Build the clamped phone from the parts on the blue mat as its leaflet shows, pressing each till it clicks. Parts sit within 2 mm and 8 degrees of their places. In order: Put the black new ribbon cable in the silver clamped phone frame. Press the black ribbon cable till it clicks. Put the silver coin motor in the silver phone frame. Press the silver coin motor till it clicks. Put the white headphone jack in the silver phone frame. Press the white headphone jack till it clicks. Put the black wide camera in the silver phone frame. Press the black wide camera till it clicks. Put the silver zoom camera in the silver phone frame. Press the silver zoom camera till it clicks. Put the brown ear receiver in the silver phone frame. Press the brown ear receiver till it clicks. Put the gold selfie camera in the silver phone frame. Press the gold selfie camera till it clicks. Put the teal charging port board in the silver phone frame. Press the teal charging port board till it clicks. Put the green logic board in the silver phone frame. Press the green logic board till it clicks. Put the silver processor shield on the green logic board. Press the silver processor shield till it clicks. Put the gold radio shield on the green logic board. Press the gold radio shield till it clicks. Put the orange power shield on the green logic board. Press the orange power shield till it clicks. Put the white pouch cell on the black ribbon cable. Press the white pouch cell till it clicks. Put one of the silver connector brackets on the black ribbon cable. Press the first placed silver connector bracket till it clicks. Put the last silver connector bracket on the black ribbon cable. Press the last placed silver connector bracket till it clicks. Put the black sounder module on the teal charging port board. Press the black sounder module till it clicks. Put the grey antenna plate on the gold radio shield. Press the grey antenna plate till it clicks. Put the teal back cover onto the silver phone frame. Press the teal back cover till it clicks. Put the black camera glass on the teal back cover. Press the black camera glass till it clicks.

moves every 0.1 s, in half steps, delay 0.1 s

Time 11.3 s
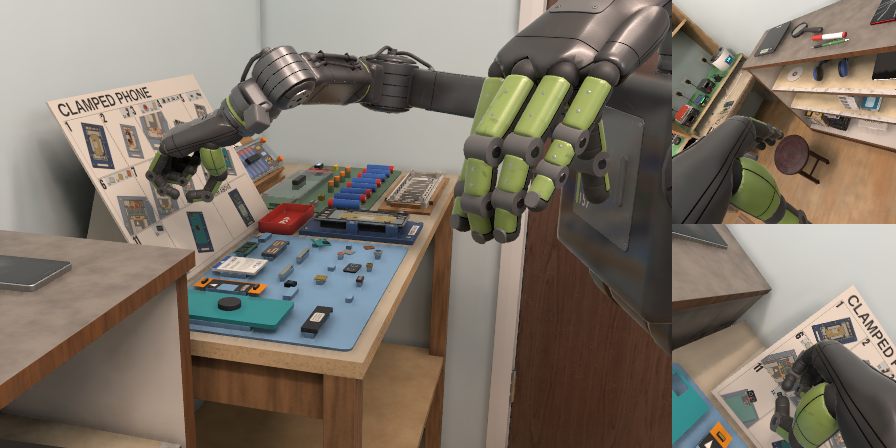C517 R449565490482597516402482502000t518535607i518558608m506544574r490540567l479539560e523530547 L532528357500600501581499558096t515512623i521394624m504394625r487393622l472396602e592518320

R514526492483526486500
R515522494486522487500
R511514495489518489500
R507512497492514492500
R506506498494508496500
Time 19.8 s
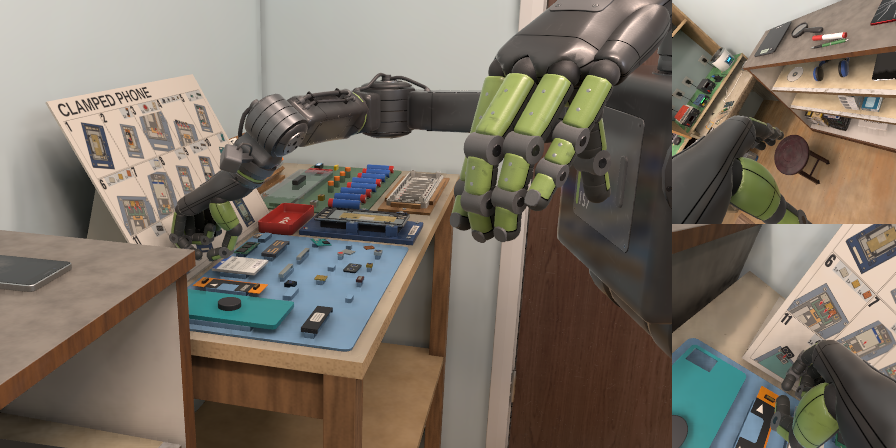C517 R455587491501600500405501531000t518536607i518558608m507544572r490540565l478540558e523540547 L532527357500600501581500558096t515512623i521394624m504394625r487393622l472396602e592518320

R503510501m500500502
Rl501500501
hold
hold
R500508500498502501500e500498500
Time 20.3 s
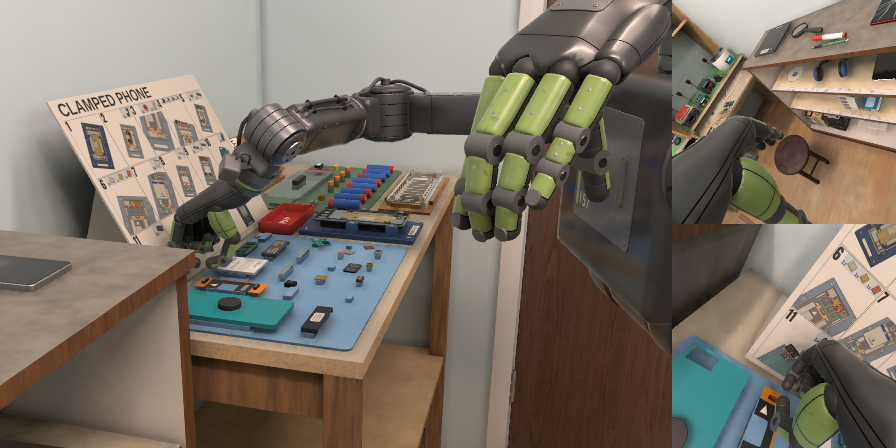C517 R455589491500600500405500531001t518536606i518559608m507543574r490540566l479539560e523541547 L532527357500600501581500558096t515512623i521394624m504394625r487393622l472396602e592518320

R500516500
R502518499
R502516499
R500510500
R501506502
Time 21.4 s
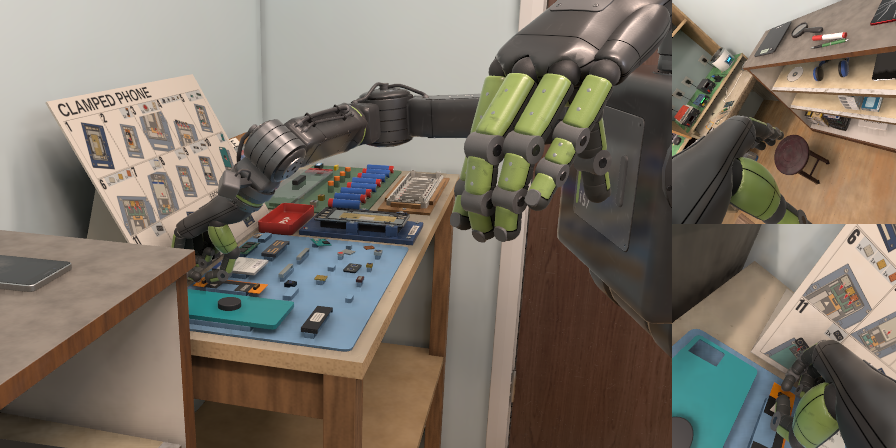C517 R455594491500600500405500531000t518537606i519556609m507543574r490540566l479539560e523543546 L532527357500600501581500558096t515512623i521394624m504394625r487393622l472396602e592518320

Rt500503500i500496499
Rt500500499i500497498
Rt501503497i501496497m500500497r500500497l500500497
hold
R501496502t501504498i501495498m500500497r500500497
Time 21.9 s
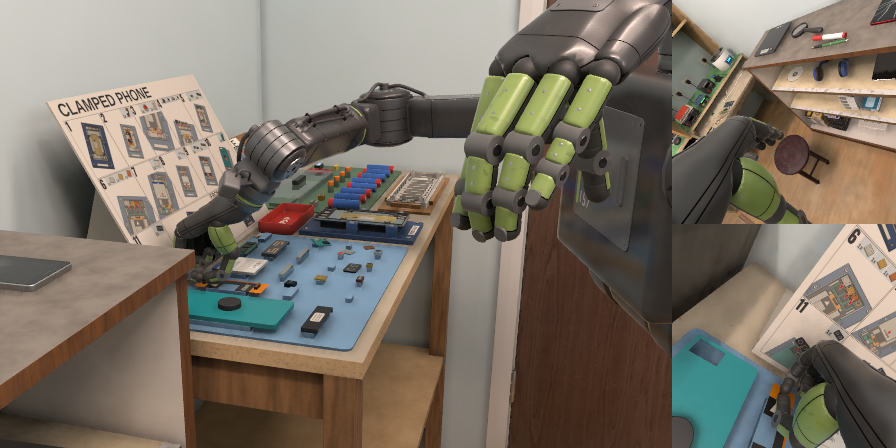C517 R455594491500600500405500531000t518538606i519553608m507544572r490540564l479539558e523543546 L532527357500600501581500558096t515512623i521394624m504394625r487393622l472396602e592518320

R501480502m500500497r500500497l501500498
R503458503m500500497r500500497l501501498
R514440518m500500497r500500497l500501498
R527436538t500505497m500500497r500501497l500500498
R547454569m500500497l500500498e544476562 Le498500501
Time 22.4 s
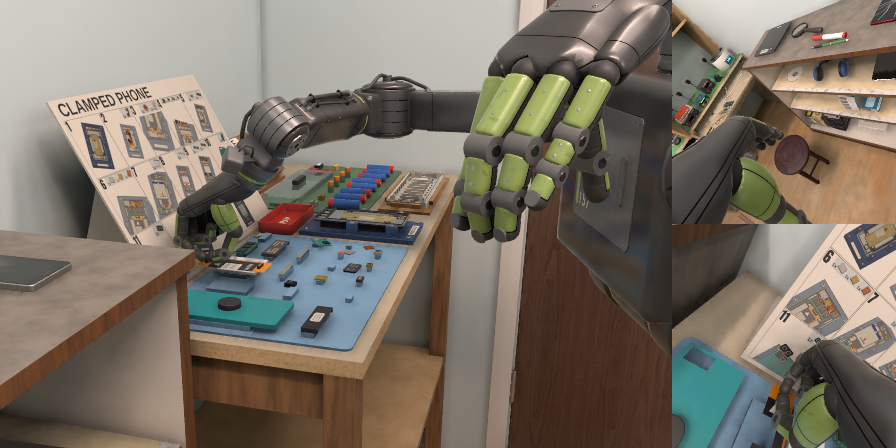C517 R457585493500600499405500531000t518537607i519552608m507544568r490540560l479540555e523540548 L532527357500600501581499558096t515512623i521394624m504394625r487393622l472396602e592518320

R563480593e566486583
R573494604e584496590
R574500603m500501499r499501499l500501499e591502581
R571500600e599498575
R571500600
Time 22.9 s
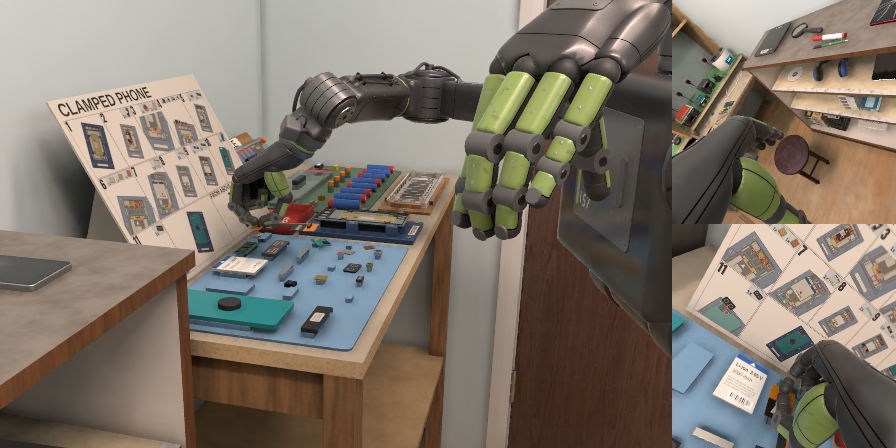C517 R476581521499600499405500532000t518538607i519553609m507544565r490541558l478541552e548537573 L532527358500600501581500558096t515512623i521394624m504394625r487393622l472396602e592518320

R571498600
R571498600
R571500600
R568500599
R563500591
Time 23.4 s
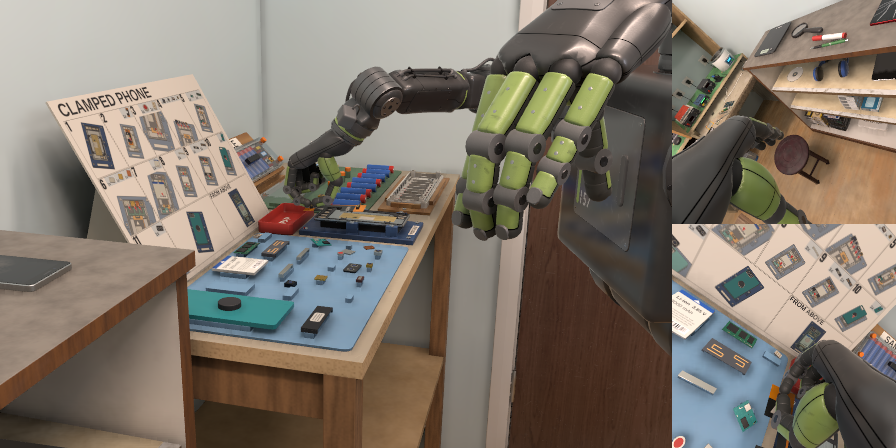C517 R493581546499600500405500531000t518538607i519553609m507545565r490541558l478541552e574536585 L532527358500600501581500558096t515512623i521394624m504394625r487393622l472396602e592518320

R553504579
R541514561
R530522546e551500498
R517526525e527504497
R506524508
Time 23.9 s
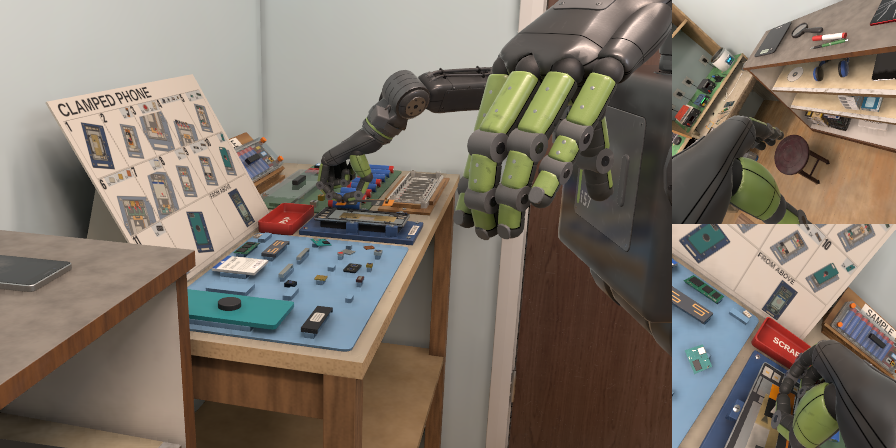C517 R506584564500600500405500531000t518538607i519553609m507545565r490541558l478541552e599534586 L533527358500600501581500558096t515512623i521394624m504394625r487393622l472396602e592518320

R501516502
hold
R497500499
hold
R499500498500502500500
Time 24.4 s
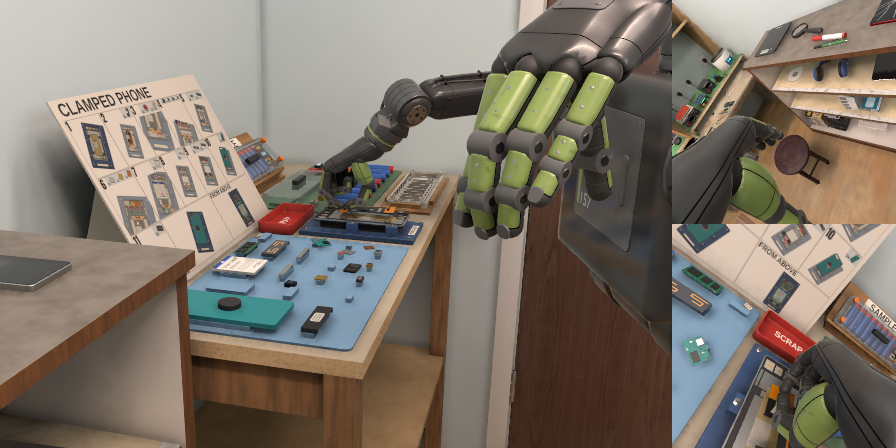C517 R506587564500600500405500531000t518538607i519553609m507545565r490541558l478541552e600534586 L533527358500600501581500558096t515512623i521394624m504394625r487393622l472396602e592518320

R501504497500508500500
R503510497500512500500
R503510497
R501508497
hold
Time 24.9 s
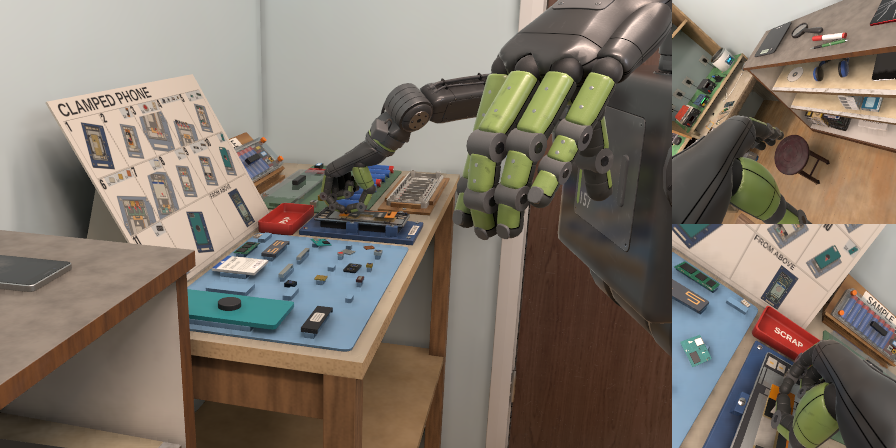C517 R507589563499600500407500537000t518538607i519553609m507545565r490541558l478541552e599534586 L533527358500600501581500558096t515512623i521394624m504394625r487393622l472396602e592518320

R497502499
hold
hold
hold
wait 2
R497500497
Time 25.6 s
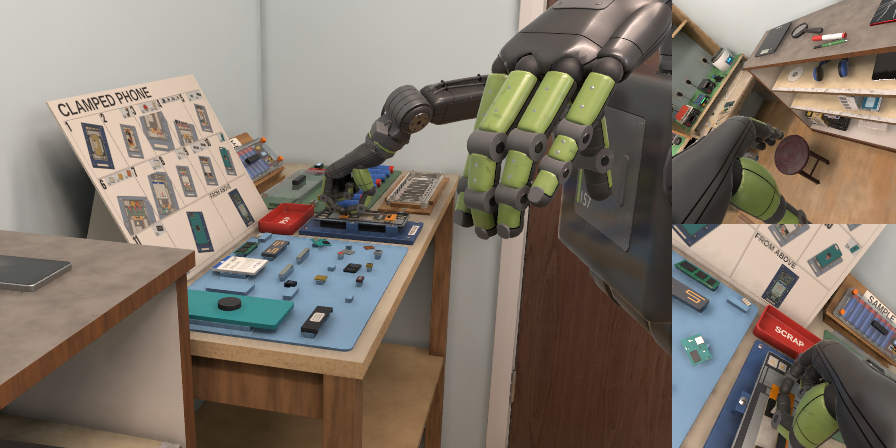C517 R507590563499600500407500537000t517538607i519553609m507545565r490541558l478541552e599534586 L533527358500600501581500558096t515512623i521394624m504394625r487393622l472396602e592518320

hold
hold
hold
Rt501503499i500498499
Rt500501500i500499500
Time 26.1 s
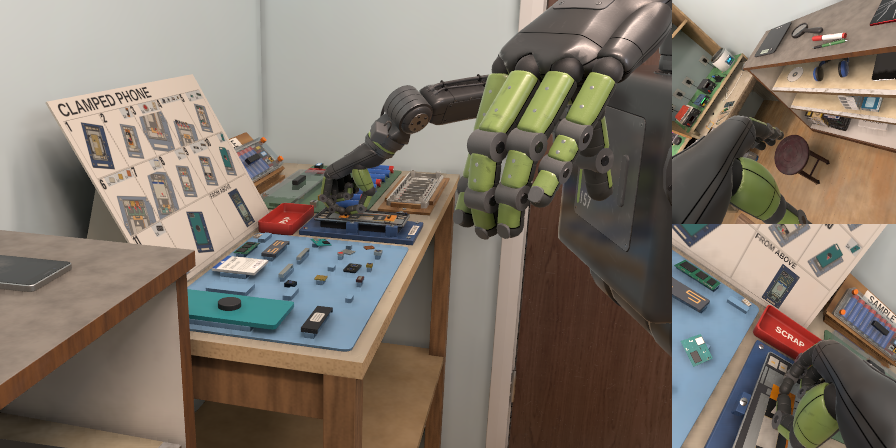C517 R506590563499600500407500537000t517538606i519553609m507545565r490541558l478541552e599534586 L533527358500600501581500558096t515512623i521394624m504394625r487393622l472396602e592518320

Rt500498500i500502500
Rt500496500i500504500
R497500499t500491500i499512500m500500502r500500502l500499501
Rt500489502i498514500m500499505r500500503l501498503
Rt500492501i498510499m500499507r500499503l501498503
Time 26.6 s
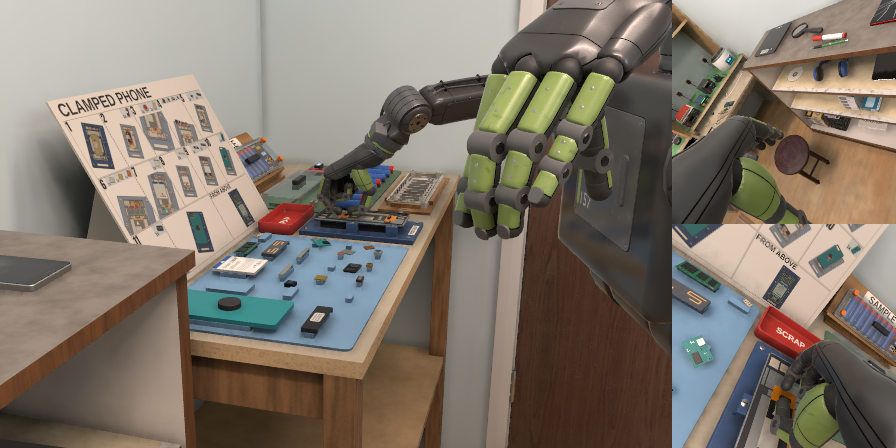C517 R506590563499600500407500537006t517531607i518560609m507545566r490541559l478540553e599535586 L533527358500600501581500558096t515512623i521394624m504394625r487393622l472396602e592518320

Rt500497499r500500502l500499505
Rm499500504r500500502l500500504
Rm499500503r500500502
R500496500r500500502l501500502
R500492500m500500501r500500502
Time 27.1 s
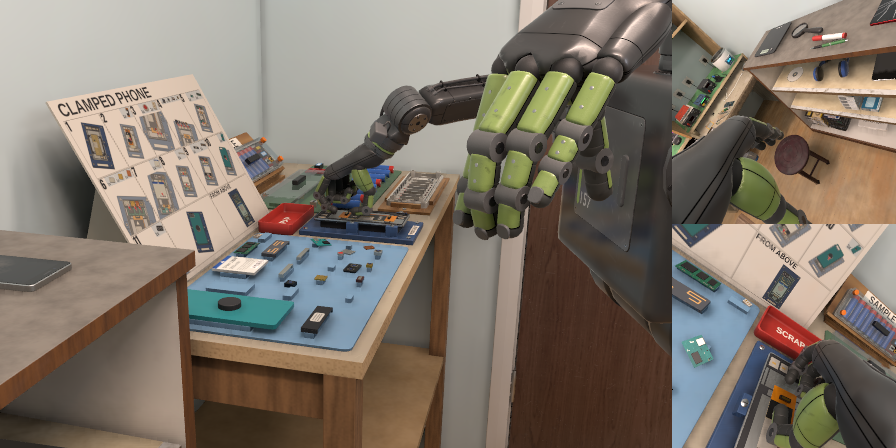C517 R506590563500600500407500537014t517526606i517568608m506543574r490541563l478539559e599535586 L533527358500600501581500558096t515512623i521394624m504394625r487393622l472396602e592518320

R510490498r500500502
R530492494r500500502
R544496490
R544500490r500499501
R532502493
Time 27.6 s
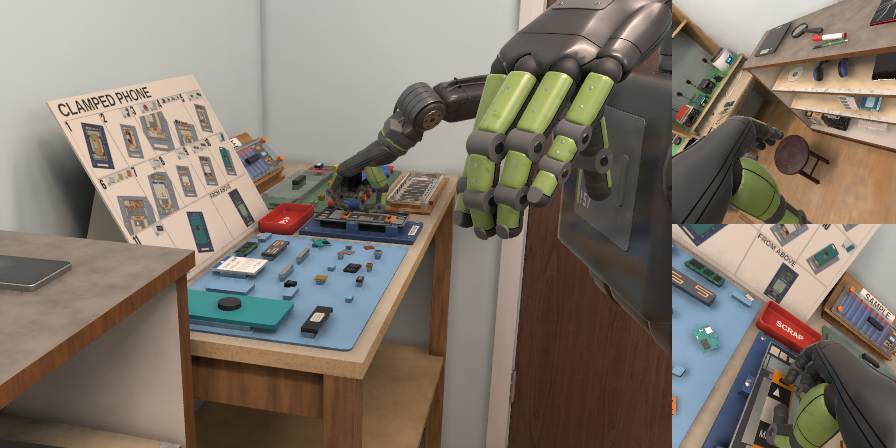C517 R513588562499600500407499537014t517526606i517568608m506543574r490541565l479539560e604534585 L533527358500600501581500558096t515512623i521394624m504394625r487393622l472396602e592518320

R514502496
hold
hold
hold
R498500501
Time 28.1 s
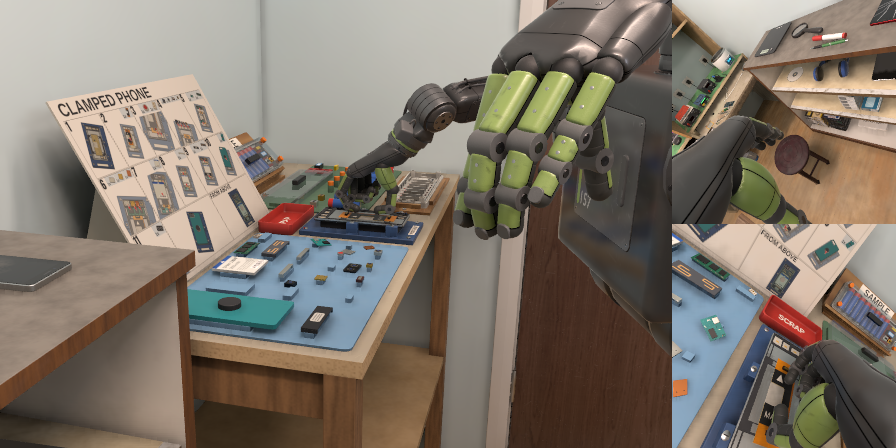C517 R516589561499600500407500537014t517526606i517568608m506543574r490540566l479539560e608533584 L533527358500600501581500558096t515512623i521394624m504394625r487393622l472396602e592518320

R498502501
hold
hold
R497502499
R497506499
R498506501
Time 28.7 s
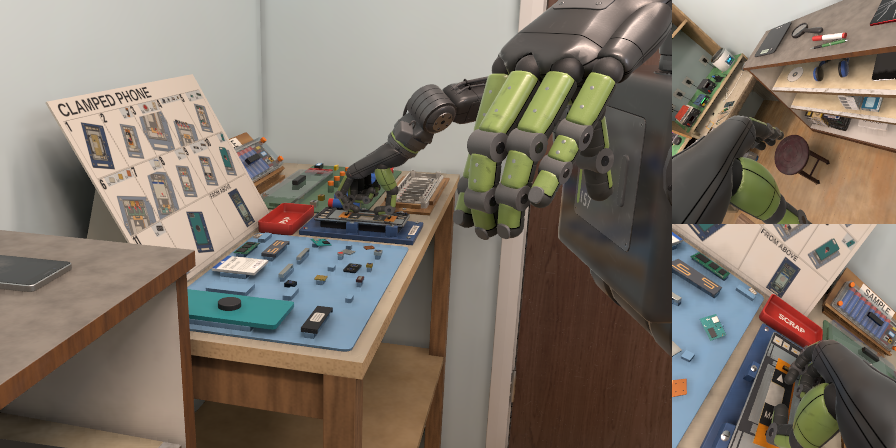C517 R516589561499600500407500537014t517526606i517568608m506543574r490540566l479539560e608533584 L533527358500600501581500558096t515512623i521394624m504394625r487393622l472396602e592518320

R500504500
R500504500
R500502500499502498500
hold
hold
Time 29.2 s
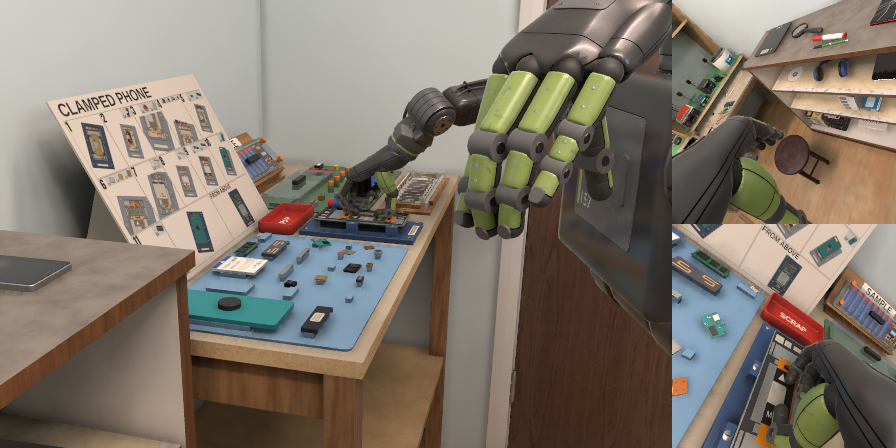C517 R516590561500600500407500537014t517526606i517568608m506543574r490540566l479539560e608533585 L533527358500600501581500558096t515512623i521394624m504394625r487393622l472396602e592518320

R497506499
R497512499
R500518500
R500522500i500500501
Rt501500501
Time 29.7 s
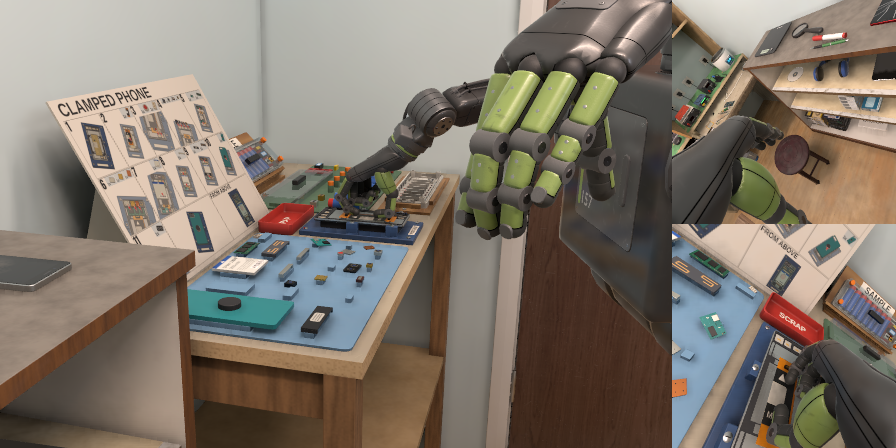C517 R516591561499600500407499538014t517527606i517567607m506543574r490540566l479539560e608533585 L533527358500600501581500558096t515512623i521394624m504394625r487393622l472396602e592518320

hold
R500516500
R500508500
R500498500
R500490500
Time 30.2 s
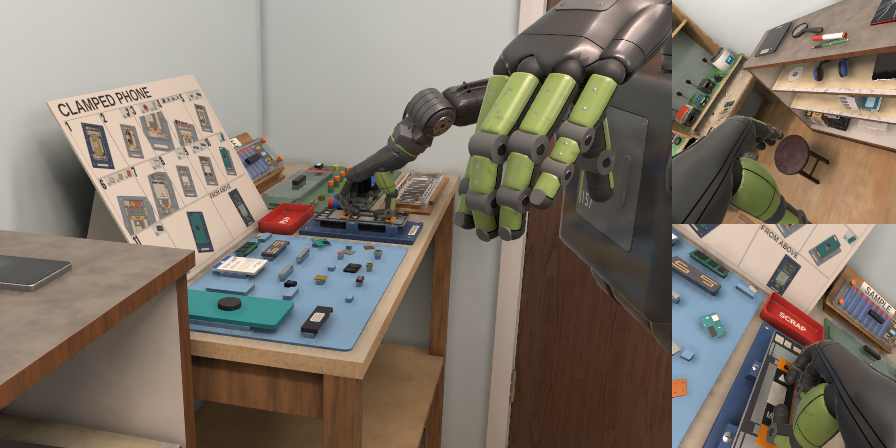C517 R516591561499600500407500538014t517526606i517567607m506543574r490540566l479539560e608533585 L533527358500600501581500558096t515512623i521394624m504394625r487393622l472396602e591518320

R500490500i500500501
hold
R499496498i500500499
Ri500500499e503508501
hold
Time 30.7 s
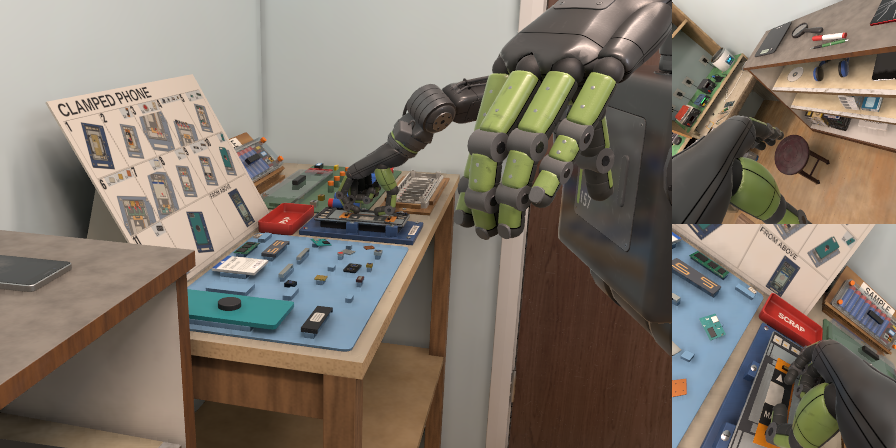C517 R516589561500600500407500538014t517526607i517567608m506543574r490540566l479539560e608533584 L533527358500600501581500558096t515512623i521394624m504394625r487393622l472396602e592518320

hold
hold
hold
R496480495502496499500t500505500i500495500
R491462484502490499500
